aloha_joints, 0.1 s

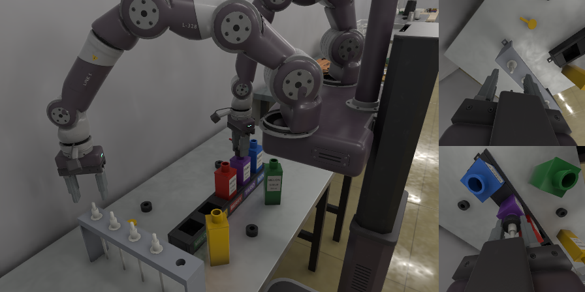R joints -35 15 65 88 1 11 152, 304 -15 172, 1 1 -100, -89 45 0, 37. L joints 35 48 20 73 0 39 -85, 451 463 229, 0 0 -100, -76 -65 0, 56. Torso joints 863. Base. Camera -178 809 688, 50 -73 -46, -83 -55 -3
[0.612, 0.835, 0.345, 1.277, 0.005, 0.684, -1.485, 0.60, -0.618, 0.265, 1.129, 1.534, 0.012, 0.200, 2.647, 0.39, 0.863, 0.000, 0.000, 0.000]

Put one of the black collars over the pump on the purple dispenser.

[0.612, 0.836, 0.344, 1.276, 0.005, 0.686, -1.485, 0.60, -0.618, 0.274, 1.130, 1.528, 0.012, 0.198, 2.647, 0.53, 0.863, 0.000, 0.000, 0.000]
